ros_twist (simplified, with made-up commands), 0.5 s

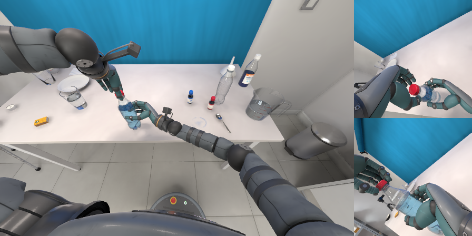R 429 279 128, -29 96 0, 96 29 3, 48, tips 15 16 124, 21 79 125, 4 79 125, -12 79 122, -27 76 109. L 430 279 236, 0 0 -100, -84 -54 0, 38, tips 15 -20 124, 21 -73 126, 4 -73 126, -12 -74 122, -28 -75 109. Camera 127 14 530, 60 9 -80, 16 -99 0

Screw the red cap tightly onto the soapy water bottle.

right_twist: {linear: {x: 0.001, y: 0.000, z: 0.000}, angular: {x: 0.00, y: 0.00, z: 0.00}}
right_gripper: {position: 0.033}
right_thumb: {thumb_x: 0.000, thumb_y: 0.000, thumb_z: 0.000}
right_index: {index_x: 0.000, index_y: 0.000, index_z: 0.000}
right_middle: {middle_x: 0.000, middle_y: 0.000, middle_z: 0.000}
right_ring: {ring_x: 0.000, ring_y: 0.000, ring_z: 0.000}
right_little: {little_x: 0.000, little_y: 0.000, little_z: 0.000}
left_twist: {linear: {x: 0.003, y: 0.002, z: 0.000}, angular: {x: 0.00, y: 0.01, z: 1.70}}
left_gripper: {position: 0.027}
left_thumb: {thumb_x: 0.000, thumb_y: -0.010, thumb_z: 0.000}
left_index: {index_x: 0.000, index_y: 0.013, index_z: 0.000}
left_middle: {middle_x: 0.000, middle_y: 0.012, middle_z: 0.000}
left_ring: {ring_x: 0.000, ring_y: 0.010, ring_z: 0.000}
left_little: {little_x: 0.000, little_y: 0.008, little_z: 0.000}
